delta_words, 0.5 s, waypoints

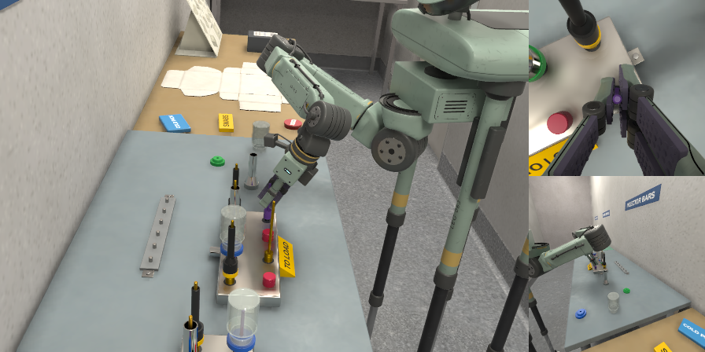R 54 633 1073, -42 88 21, 43 -1 90, 4. Base. Camera 715, 3 47 88, 100 -7 0

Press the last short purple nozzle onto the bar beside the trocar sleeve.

R down 13 tipnear 1 tipright 1 close 4
